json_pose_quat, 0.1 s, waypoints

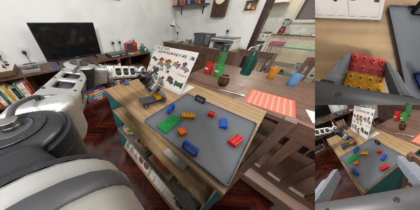R 340 -135 380, 51 77 -38, 85 -53 4, 110. L 570 515 53, 62 -18 -77, -28 -96 0, 62. Base. Head 46 36. Camera 101 62 429, 56 58 -59, 72 -70 0
{"right": {"position": [0.340, -0.135, 0.380], "rotation": [0.253, -0.721, -0.413, -0.495], "gripper": 0.110}, "left": {"position": [0.570, 0.515, 0.053], "rotation": [0.049, 0.931, -0.130, 0.338], "gripper": 0.062}, "base": [0.000, 0.000, 0.000], "head": [0.802, 0.629]}

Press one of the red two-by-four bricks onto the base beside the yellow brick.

{"right": {"position": [0.340, -0.134, 0.380]}, "left": {"position": [0.570, 0.515, 0.051], "rotation": [0.049, 0.932, -0.130, 0.335], "gripper": 0.077}, "head": [0.797, 0.621]}
